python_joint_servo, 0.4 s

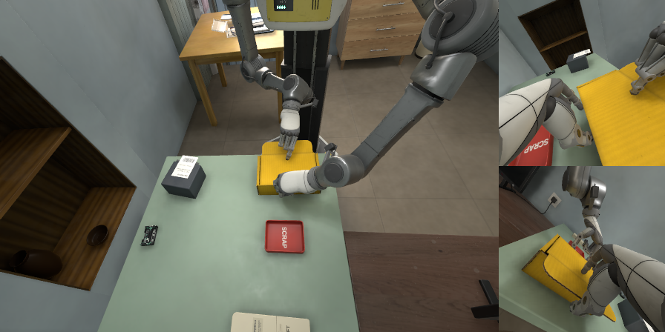R joints -4 0 -57 101 -53 -63 49, 454 48 70, 39 -10 -91, 91 21 37, 40, tips 12 12 134, 16 89 136, 7 47 80, -11 43 71. L joints 77 38 -128 76 20 27 71, 604 86 61, -23 -16 -96, -31 95 -8, 31, tips 13 -18 134, 17 -83 136, 7 -47 80, -11 -44 71. Torso joints 849. Base. Camera 988 182 715, -53 -31 -79, -33 93 -14
right.servo_j([-0.075, 0.006, -1.001, 1.763, -0.924, -1.107, 0.863])
right.gripper.move(0.040)
right.move_thumb(0.012, 0.012, 0.134)
right.move_index(0.016, 0.089, 0.136)
right.move_middle(0.007, 0.047, 0.080)
right.move_ring(-0.011, 0.043, 0.071)
left.servo_j([1.339, 0.671, -2.228, 1.335, 0.354, 0.473, 1.231])
left.gripper.move(0.031)
left.move_thumb(0.013, -0.018, 0.134)
left.move_index(0.017, -0.083, 0.136)
left.move_middle(0.007, -0.047, 0.080)
left.move_ring(-0.011, -0.044, 0.071)
torso.move(0.849)
base.move(0.000, 0.000, 0.000)

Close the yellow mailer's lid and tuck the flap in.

right.servo_j([-0.054, -0.006, -1.010, 1.796, -0.840, -1.206, 0.792])
right.gripper.move(0.051)
right.move_thumb(0.011, 0.004, 0.134)
right.move_index(0.016, 0.100, 0.135)
left.move_index(0.016, -0.083, 0.136)
left.move_middle(0.007, -0.047, 0.079)
